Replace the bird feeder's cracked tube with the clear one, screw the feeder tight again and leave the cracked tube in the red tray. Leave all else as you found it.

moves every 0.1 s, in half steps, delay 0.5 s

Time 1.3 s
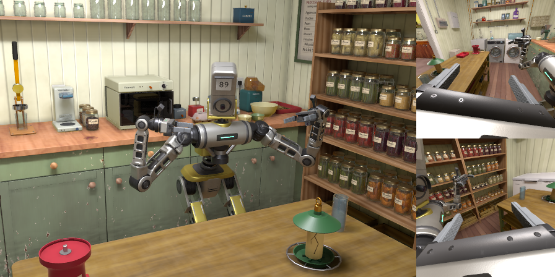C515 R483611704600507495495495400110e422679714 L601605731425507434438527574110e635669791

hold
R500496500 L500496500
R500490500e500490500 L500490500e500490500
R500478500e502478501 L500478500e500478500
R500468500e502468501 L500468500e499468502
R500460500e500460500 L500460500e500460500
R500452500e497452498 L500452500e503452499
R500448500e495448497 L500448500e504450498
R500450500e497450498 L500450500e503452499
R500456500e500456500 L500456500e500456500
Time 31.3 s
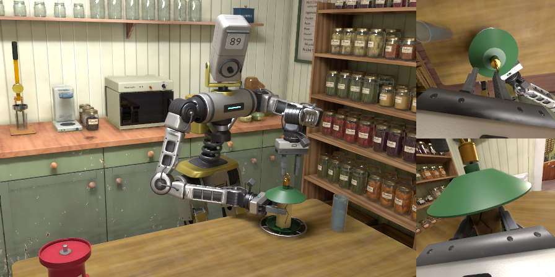C515 R576660604588498452452500412053e457652641 L575630613500600500401500488034e606589676

L483518474500492500500
L489526468500492500500
L503526469500492500500
L506520478
L503512490
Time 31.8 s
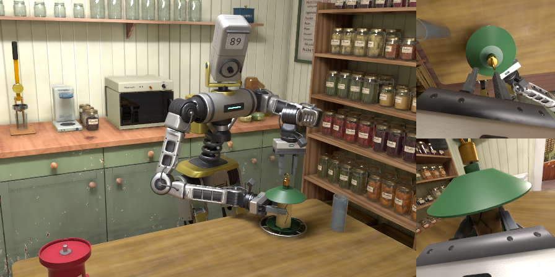C515 R576660604588498452452500412053e457652641 L573631612500600500401500487034e605589675

L501506498
hold
hold
L501502498500500500481
hold
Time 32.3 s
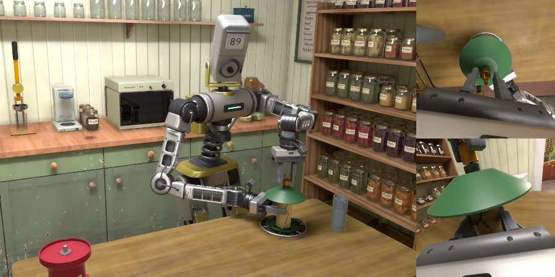C515 R576660604588498452452500412053e457652641 L572636606500600500402500482034e600590671

hold
hold
L501500498500492500500
L501500498500460500492
L501498498500426500500
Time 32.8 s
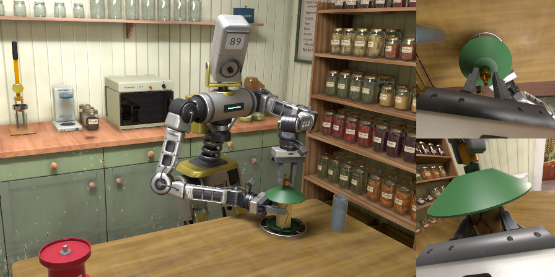C515 R576660604588498452452500412053e457652641 L572636606500600500402500482022e600590671

L501498498500410500500
L501498498500414500500
L501494498500444500500
L501492498
L501494498
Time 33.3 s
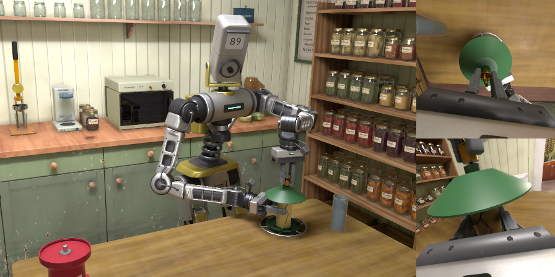C515 R576660604588498452452500412053e457652641 L572636606500600500411500455022e600591671

hold
hold
L501494498
L502482501
L504462509499504502500
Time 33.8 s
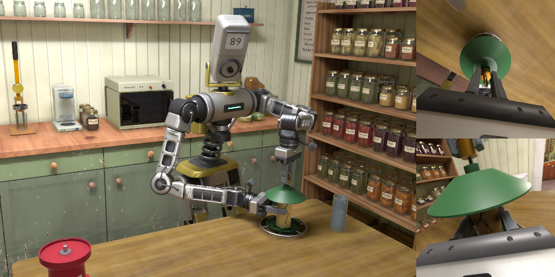C515 R576660604588498452452500412053e457652641 L572634606501600500436500423022e600590671

L508446521500508500500e524462514
L516440543502514501500e539444528
L524446564502516501500e557440549
L531464584502516501500e567458564
L532484594502518501500e565482570
L530512593502518501500
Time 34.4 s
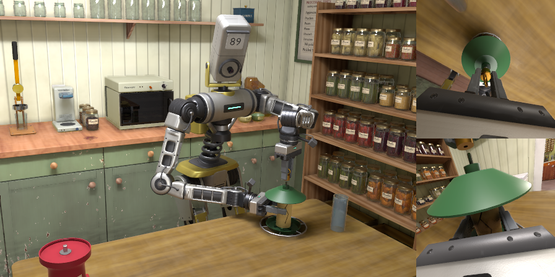C515 R576660604588498452452500412053e457653641 L572628607500600499435499424022e603586673

L530536586502518501500
L525560574502518501500
L522580560502518501500
L517594545503518499500
L511600532501518498500
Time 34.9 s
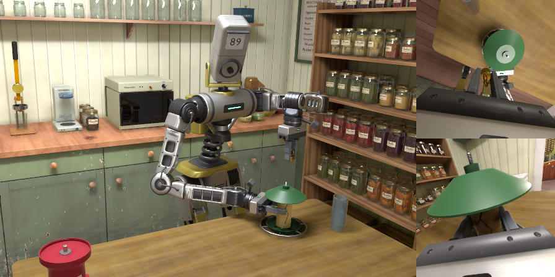C515 R576660604588498452452500412053e457653641 L579618627500600499424500435022e619578689

L507602523500516500500
L507604516500516500500
L505606510500518500500e498558520
L505606508500518500500
L503600507500516500500
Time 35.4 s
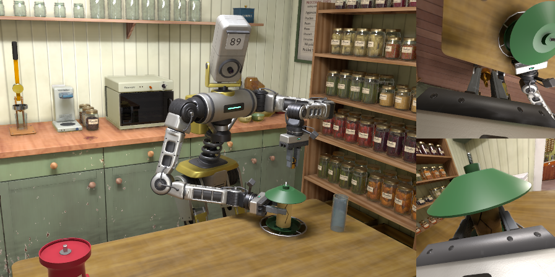C515 R576660604588498452452500412053e457653641 L584638644500600500414500449022e627589703

L502590501500514500500
L500570500500510500500
L500550500500506500500
L501528498
L501514498
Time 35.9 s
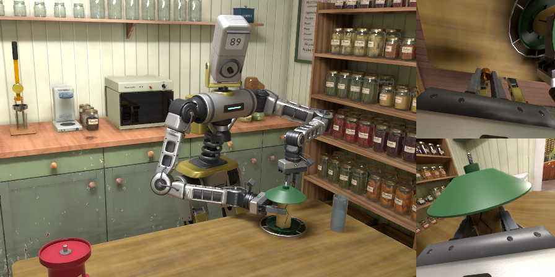C515 R576660604588498452452500412053e457653641 L586666648500600500407500463022e626604707

hold
hold
L501502498
hold
hold
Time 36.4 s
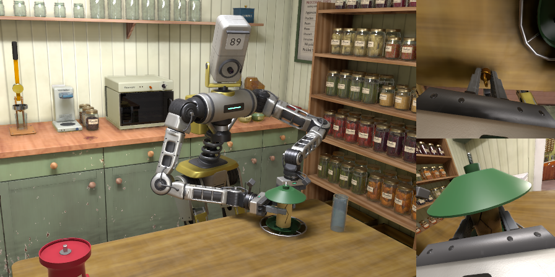C515 R576660604588498452452500412053e457653641 L586679649500600500405500469022e624609707

hold
L501500498
hold
hold
hold
L501502498500500500524
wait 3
L500498500
L500490500
L501476498
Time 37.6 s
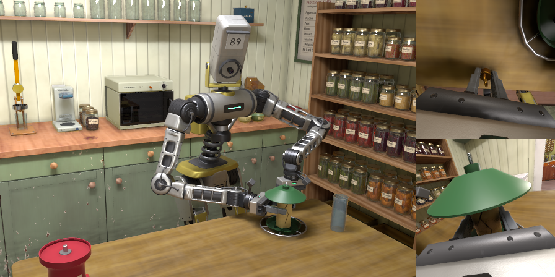C515 R576660604588498452452500412053e457653641 L586679648500600500405500469046e624609707

L502448497497502501500
L501424494493502500500
L499408486488504497500
L496404476484508495500
L491406464481510496500
L486412450481510496500
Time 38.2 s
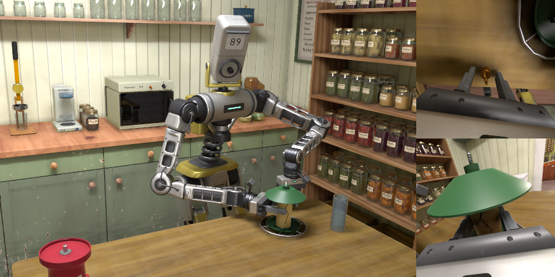C515 R576660604588498452452500412053e457653641 L585675649500600500405500469046e625606708

L481424435480510498500
L477434423480508498500
L473444413479508496500
L471452408480510495500
L471462405480510495500
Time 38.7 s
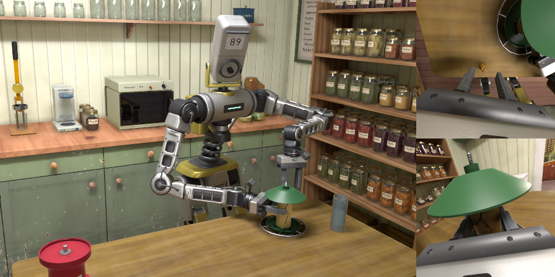C515 R576660604588498452452500412053e457653641 L584651643503599486403499475046e627596706

L471470408479508496500
L477482423483506497500
L483490443488506497500
L492498467
L498502487
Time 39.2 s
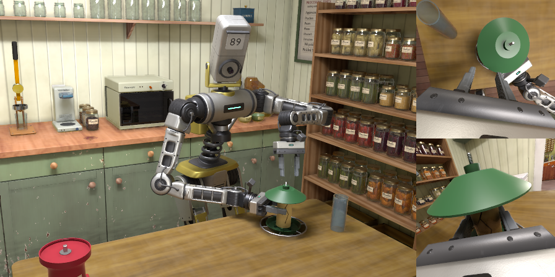C515 R576660604588498452452500412053e457653641 L577634621504595468401499484046e620590691

L502504497497500501500
hold
L503502499500500500500
hold
hold
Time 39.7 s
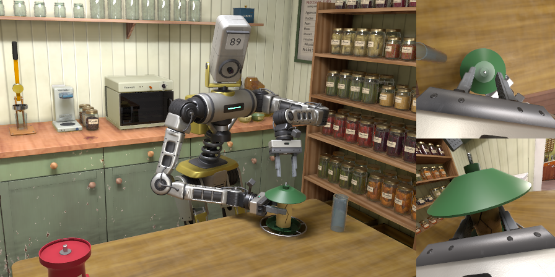C515 R576660604588498452452500412053e457653641 L572630606505590457401500489046e615589684

L501504498
L501514498e500500500
L501526498e500502500
L501536498e501514503
L501540498
L501532498
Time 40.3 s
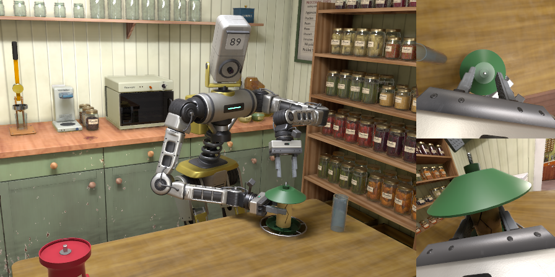C515 R576660604588498452452500412053e457653641 L572631606505590456401500489046e615589685

L501518498
L500508500
hold
hold
L501502498500500500470
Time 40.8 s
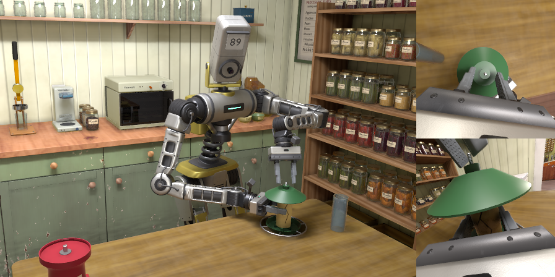C515 R576660604588498452452500412053e457653641 L572638606505590457401500489046e615593685

hold
hold
hold
L501500498
L501494498
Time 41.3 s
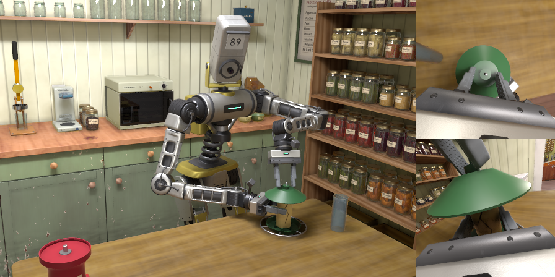C515 R576660604588498452452500412053e457653641 L572640606505590456401500489045e615593685

L501482498
L501460498500498500500
L501438498
L504418500500494500500
L513410506500492500500
L531418519502490501500
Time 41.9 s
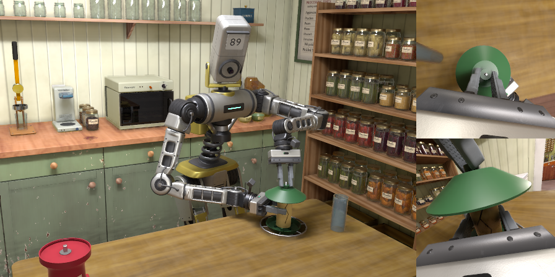C515 R576660604588498452452500412053e457653641 L572638606505590456401500489024e615592685

L551436531502490501500
L572462543500490500500
L585484553500490500500
L589498558500490500500
L589502558500490500500
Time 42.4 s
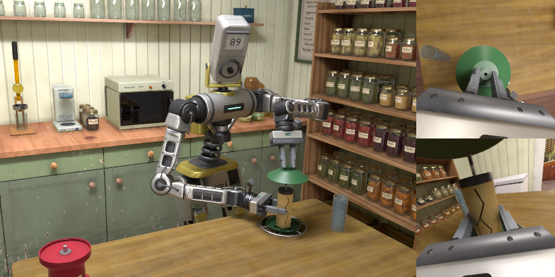C515 R576660604588497452452500412053e457653641 L575618608507590457401500483024e617582686

L589508558500490500500
L584516555502490501500
L569540544502490501500
L550566530501488498500
L528590515501488498500
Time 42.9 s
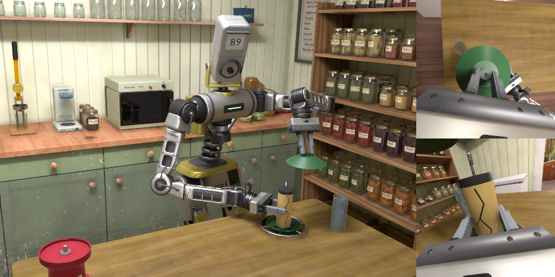C515 R576660604588497452452500412053e457653641 L596612622511590457403500474024e628581704

L511600504500490500500e500538516
L504606500500490500500e498540511
L502608501500490500500
L501608498500490500500
L501606498500490500500
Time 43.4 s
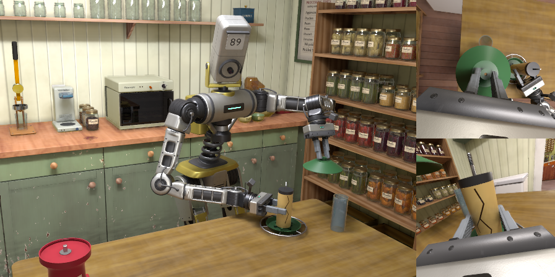C515 R576660604588497452452500412053e457653641 L612625633516590459406500465024e632588720

L501602498500490500500
L500594500500492500500
L500572500
L502552501500496500500
L501528498
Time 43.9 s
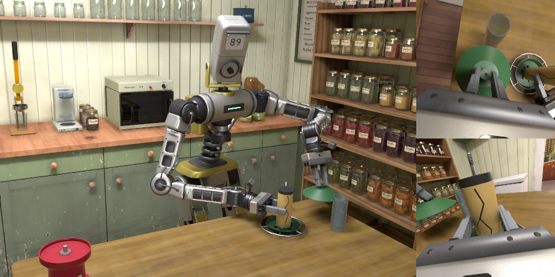C515 R576660604588497452452500412053e457653641 L613654633519590461410500456024e630601721

L501514498
L501504498
hold
hold
L502504501500500500522
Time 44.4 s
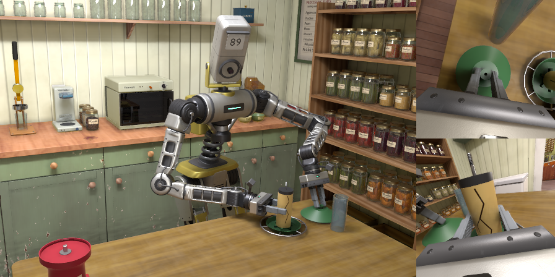C515 R576660604588497452452500412053e457653641 L613671633521590462412500452024e627609720

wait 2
L501502498
L501494498502502501500e504488498
L499480497500504500500
L497454493500510500500
L489426491500518500500
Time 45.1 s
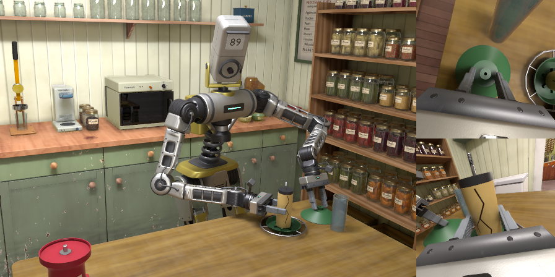C515 R576660604588497452452500412053e457653641 L613672633521590461412500452046e627610720

L478406482500526500500
L464402474500534500500
L449410465499536502500
L435422456497536501500e496462453
L423436446498536499528
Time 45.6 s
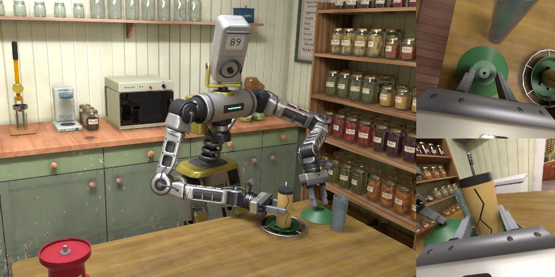C515 R576660604588497452452500412053e457653641 L612665633519590460410500457046e629604720

L416448442500536500500
L412458440499536502500
L412466437497536501500
L419474441497532501500
L436486452500526500500
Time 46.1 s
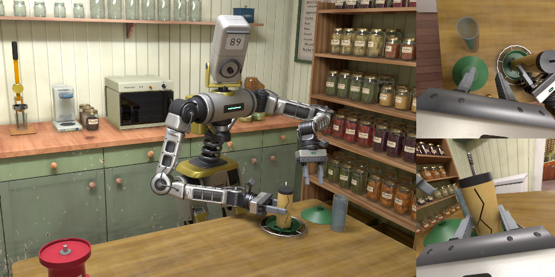C515 R576660604588497452452500412053e457653641 L599641624506589455401500486046e629594710

L459494468500518500500
L482500484
L496502495
hold
L501502498
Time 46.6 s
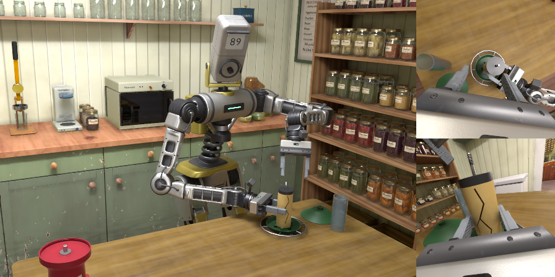C515 R576660604588497452452500412053e457653641 L576631609492589455402500518074e620591691

hold
hold
L501502498
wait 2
L501512498
L501524498
L499538497
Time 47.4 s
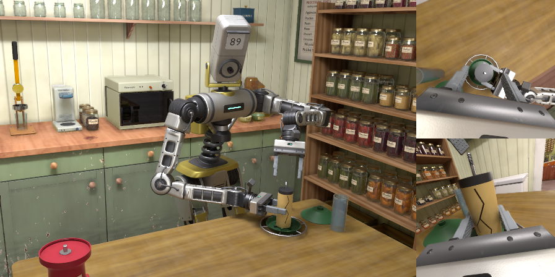C515 R576660604588497452452500412053e457653641 L572631606489589455403500523074e619591689

L500548496
L499548497
L501540498
L501526498
L501514498
L501506498
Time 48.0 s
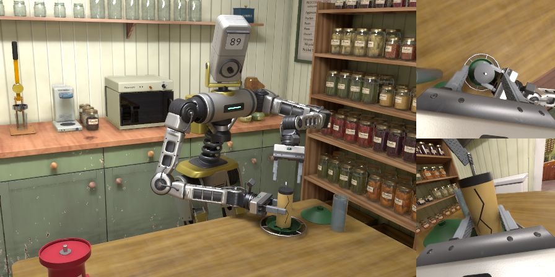C515 R576660604588497452452500412053e457653641 L572638606489589455403500523074e618595690

hold
L501500498500502500468
hold
hold
hold
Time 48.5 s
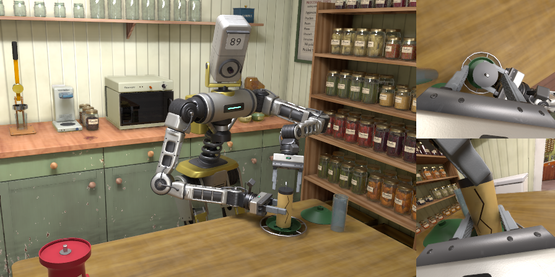C515 R576660604588497452452500412053e457653641 L572644605489589455403500523074e618598690

hold
L501498498
L501494498
L501488498
L501478498
L501464498
L502454501
R497518501 L502456501
R497510501 L503456499
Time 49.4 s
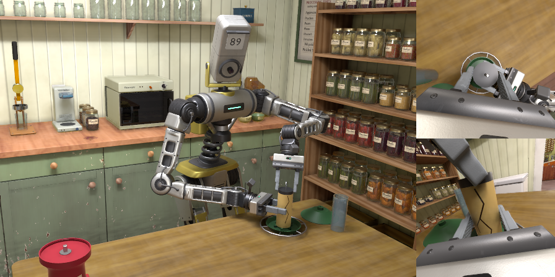C515 R576660604588497452452500412053e457653641 L572644605489589455403500524053e618598690

L501464498
L500476500
hold
R497510501 L500498500
hold
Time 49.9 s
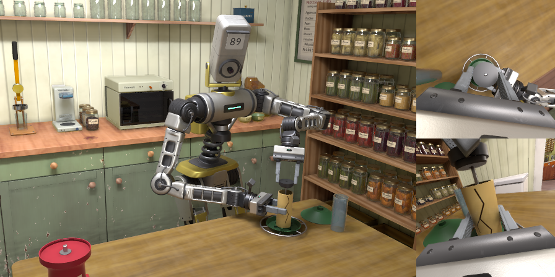C515 R576660604588498452452500412053e457653641 L572634605489589455403500524053e619592689

hold
R500500500500500500500
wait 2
L500500500
R500498500
hold
R500500500
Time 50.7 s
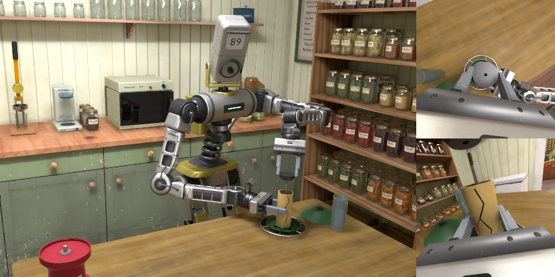C515 R576660604588498452452500412053e457653641 L572629605489589455403500524053e619590689

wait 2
R500502500500500500520 L511498502500494500500
L526498504500488500500
R500506500501500503500 L549498508500480500500
R497508501502502504500 L567498513500472500500
R496504500506504509500 L578502514500468500500
R496494500511506513500 L582506515500466500500
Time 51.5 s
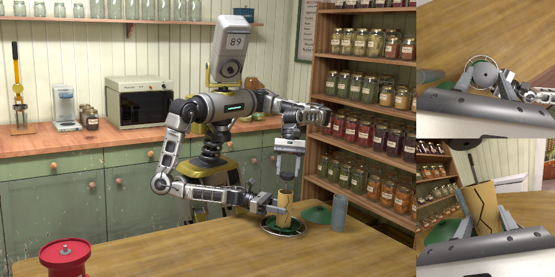C515 R576660604588498452452500412053e457653641 L572629605489589455403500524053e619590689

R497488498514508520500 L584514516500464500500
R497488501517510526500 L586520517500462500500
R496488502519510530500 L583526517500464500500
R496488502522510530500 L578528517500464500500
R497488501520512529500 L572530516501466498500
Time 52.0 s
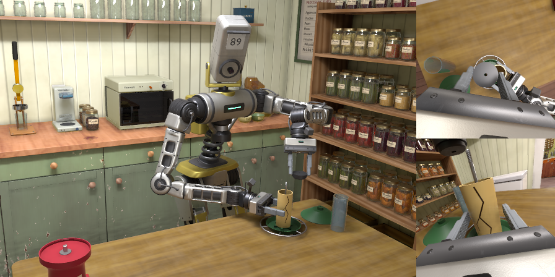C515 R575661604587504450450501413073e456652640 L588629608500589454400500501053e624590697

R499486502520512529500 L566532514501470498500
R500486500520510529500 L548524510500478500500
R500488500518510525500 L527514505500486500500
R500492500512508519500 L511506502
R500494500509504512500
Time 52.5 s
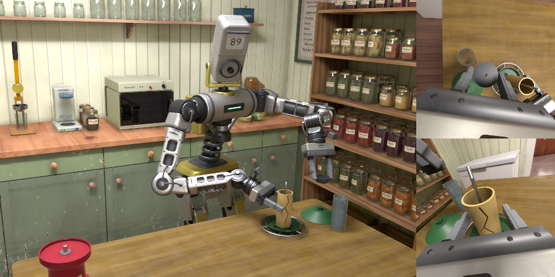C515 R574657604577532446442502418073e462649627 L610635613515589456405500468053e627593705

hold
R501500498502502501500
hold
R500500500500500500474
hold
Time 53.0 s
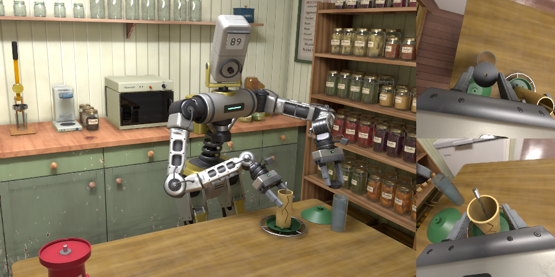C515 R574654604563556446435500424073e473648623 L619640615521589459411500454053e628594706

hold
hold
hold
R500500500500500500493
hold
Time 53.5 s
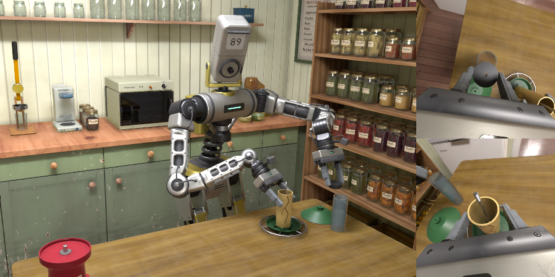C515 R574654604562557447435500424056e474648623 L619640615521589459411500454053e628594706

hold
hold
hold
L499498502
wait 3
R500492500 L504500493
R500478500 L507500485
R500452500e522496495 L512504472
R500426500e535492488 L516508465
R500406500e553484478 L514520469
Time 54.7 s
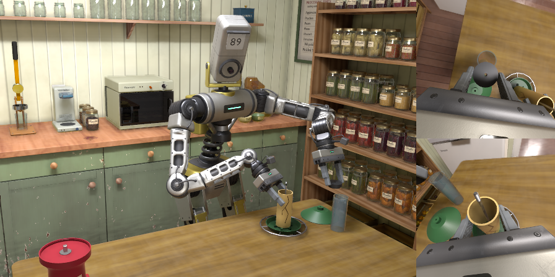C515 R574654604562557447435500424053e474648623 L619639615521589459411500454053e628594706

R501392498e566476472 L511530478
R502388501e573470472 L506532487
R500388500e578462472 L503526495
R492394490500504500500e571456471 L500524500
R483406478500508500500e558454470 L499522502
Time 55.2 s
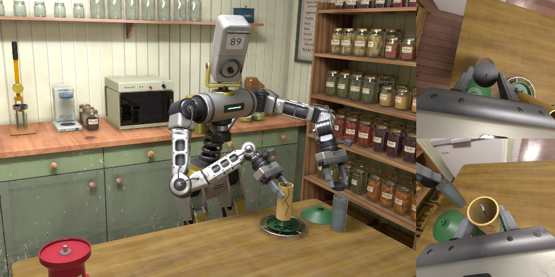C515 R574642604562557447435500424053e481646620 L622640609521589459411500454053e625595701

R466434456500510500500e520466470 L499522502
R449464434500514500500e473474460 L499524502
R435488414500516500500e430478450 L499526502
R429504408498516499500e403478451
R429514408500516500500e398488468
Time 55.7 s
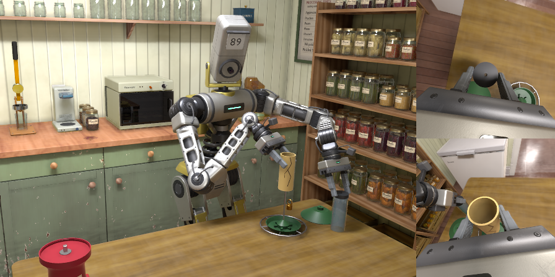C515 R573613603561558446434500425053e500636613 L623647606521588459411500455053e624598700

R429518408500516500500e409496487
R431520409499516502500e416502500
R429522408499516502500e421502506
R429520408500516500500e427498509
R428522410500516500500e433496511
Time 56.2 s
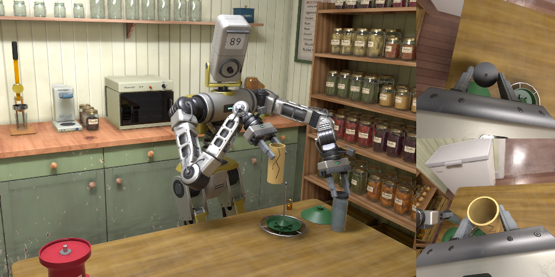C515 R557606584554557438424500434053e482630602 L623647606522588458411500454053e624598700

R430520411500518500500e442494511
R431520409500518500500e450494509
R431520409500516500500e457492509
R428522410500516500500e463492508
R428520410499516502500e471492506
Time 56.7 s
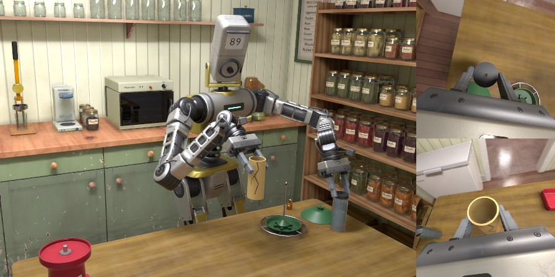C515 R538611560544557431416500446053e461630604 L623647606522588458411500454053e624598700

R430522411499516502500e477490503
R430522411500516500500e484490500
R430520411500516500500e490488497
R430522411500516500500e486476489
R430520411500516500500e482466484
